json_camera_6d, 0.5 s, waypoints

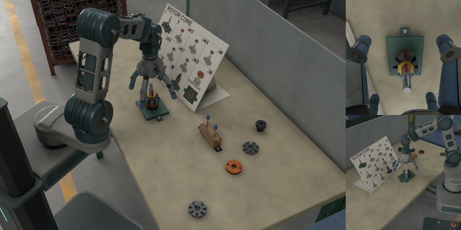R -83 -97 1499, 0 74 67, -94 -23 26, 160, tips 0 -92 158, 94 0 157, 0 89 159, -94 0 157. Base. Camera 1024, 0 -74 -67
{"arm": {"position": [-0.083, -0.097, 1.499], "rotation": [-0.350, 0.632, -0.692, -0.937, -0.235, 0.260], "gripper": 0.160, "thumb": [0.000, -0.092, 0.158], "index": [0.094, 0.000, 0.157], "middle": [0.000, 0.089, 0.159], "ring": [-0.094, 0.000, 0.157]}, "base": [0.000, 0.000, 0.000]}

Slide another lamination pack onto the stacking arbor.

{"arm": {"position": [-0.083, -0.125, 1.473], "rotation": [-0.350, 0.635, -0.688, -0.937, -0.235, 0.260], "gripper": 0.136, "thumb": [0.000, -0.076, 0.158], "index": [0.076, 0.000, 0.158], "middle": [0.000, 0.076, 0.158], "ring": [-0.077, 0.000, 0.158]}, "base": [0.001, 0.000, 0.000]}
